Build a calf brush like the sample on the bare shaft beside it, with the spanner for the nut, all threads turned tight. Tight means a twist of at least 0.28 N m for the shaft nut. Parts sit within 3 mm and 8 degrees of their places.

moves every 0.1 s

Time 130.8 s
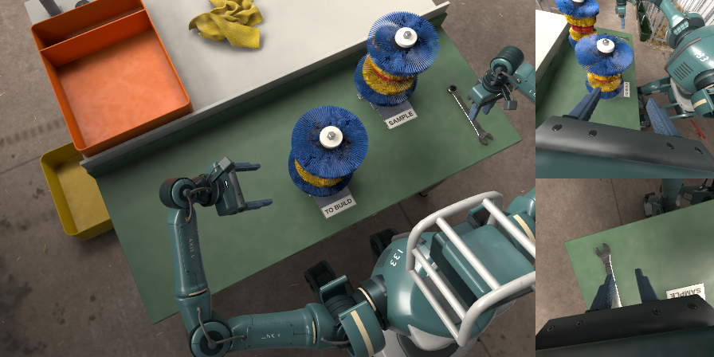C573 R657788387510597477409500459036e702743344 L497735318578557526532500405080e468731236

R484468492
R488477494
R492485496
hold
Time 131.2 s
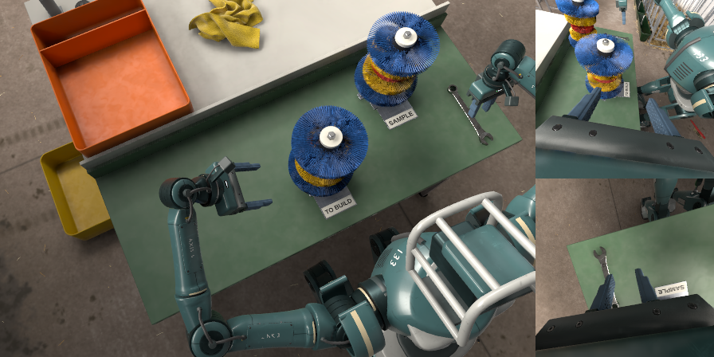C573 R653779385510597477409500459036e700739346 L497735318578557526532500405080e468731236

R499498500
hold
hold
hold
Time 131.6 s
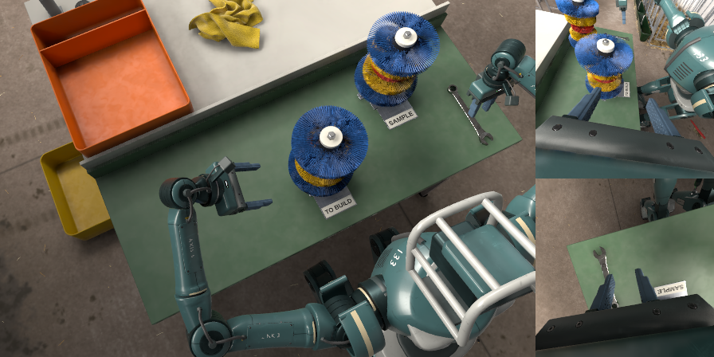C573 R653779385510597477409500459036e700739346 L497735318578557526532500405080e468731236

hold
hold
hold
hold
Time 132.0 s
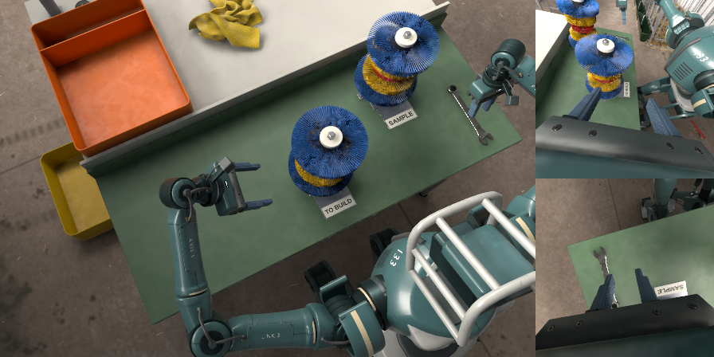C573 R653779385510597477409500459036e700739346 L497735318578557526532500405080e468731236

done
